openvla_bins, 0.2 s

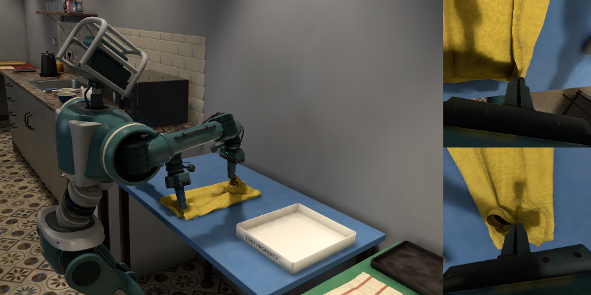R 40 117 1647, -2 93 36, -61 -30 73, 3. L -146 219 1459, 20 98 -3, 58 -15 -80, 3. Base. Camera 1507, 5 -95 -31

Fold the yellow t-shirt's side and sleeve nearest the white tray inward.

119 133 141 128 128 126 12 125 129 132 118 130 120 13 128 128 128
